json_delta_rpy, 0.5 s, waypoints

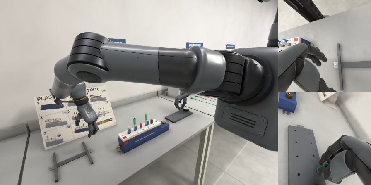R 585 -208 57, 1 0 -100, 53 85 0, 4, tips 17 37 123, 24 57 124, 6 57 124, -13 40 62. L 527 515 133, 37 23 -90, 67 60 44, 72, tips 17 -2 124, 28 -91 125, 6 -91 125, -13 -41 67. Base. Camera -87 522 491, 84 -44 -30, -47 -88 -2

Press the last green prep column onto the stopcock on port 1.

{"right": {"position": {"x": -0.3, "y": 56.7, "z": 98.5}, "rotation": {"roll": 1.3, "pitch": -10.3, "yaw": -0.2}, "grip": 0.00, "thumb": {"thumb_x": 1.0, "thumb_y": 14.0, "thumb_z": -5.0}, "index": {"index_x": -1.0, "index_y": -7.0, "index_z": -2.0}, "middle": {"middle_x": 0.0, "middle_y": -7.1, "middle_z": -3.1}, "ring": {"ring_x": 0.0, "ring_y": 1.0, "ring_z": -4.6}}, "left": {"position": {"x": -0.4, "y": 0.6, "z": -0.1}, "thumb": {"thumb_x": -0.8, "thumb_y": -0.9, "thumb_z": 0.0}, "index": {"index_x": 0.2, "index_y": -0.2, "index_z": 0.0}, "middle": {"middle_x": 0.0, "middle_y": -0.2, "middle_z": 0.0}, "ring": {"ring_x": -0.2, "ring_y": 0.0, "ring_z": 0.1}}, "base": {"forward": -0.1, "left": 0.0, "turn_left": 0.0}}
